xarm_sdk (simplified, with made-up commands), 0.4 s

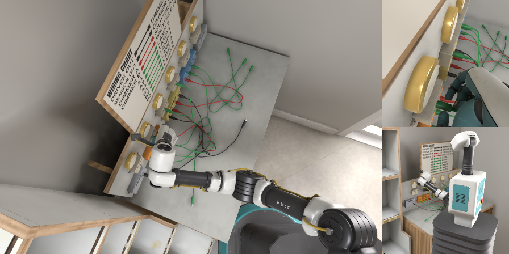R 533 -499 957, 46 -4 -89, -42 -89 -17, 9, tips 17 30 106, 18 65 108, 7 44 72, -10 40 63, -22 40 57. Base. Camera 339 -236 1985, 5 -29 -96, -100 1 -6
arm.set_servo_cartesian([532.8, -498.8, 956.6, -168.9, -25.1, -30.1])
arm.set_gripper_position(84)
arm.move_thumb(17.0, 29.9, 106.3)
arm.move_index(17.9, 64.9, 107.8)
arm.move_middle(6.5, 43.7, 71.7)
arm.move_ring(-9.8, 40.4, 62.9)
arm.move_little(-21.9, 40.0, 56.5)
base.move(0.0, 0.0, 0.0)

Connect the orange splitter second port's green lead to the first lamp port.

arm.set_servo_cartesian([512.1, -480.9, 972.9, -169.7, -24.7, -26.5])
arm.set_gripper_position(86)
arm.move_thumb(17.2, 30.2, 106.3)
arm.move_index(18.0, 65.0, 107.8)
arm.move_middle(6.5, 43.7, 73.3)
arm.move_ring(-9.8, 40.6, 65.8)
arm.move_little(-21.7, 39.8, 58.1)
base.move(-0.1, 0.0, 0.0)
